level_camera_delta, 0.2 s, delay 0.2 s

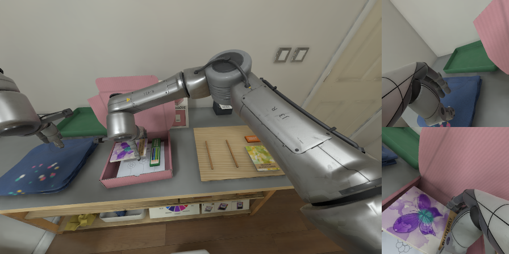R -242 451 400, 0 100 0, -18 0 98, 103, tips 8 -13 132, 25 106 136, 7 106 136, -11 107 131. L -481 334 327, -13 98 11, 75 17 -64, 29, tips 15 -28 134, 25 -73 135, 6 -74 136, -11 -74 131. Base. Head -5 39. Camera 538, 0 63 77, 100 0 0

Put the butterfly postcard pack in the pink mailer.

R498555504500500500485t499517504i499491501m500493501r500497501 L500500500500500500501t500500500i500500500m500500500r500499500 B500500500
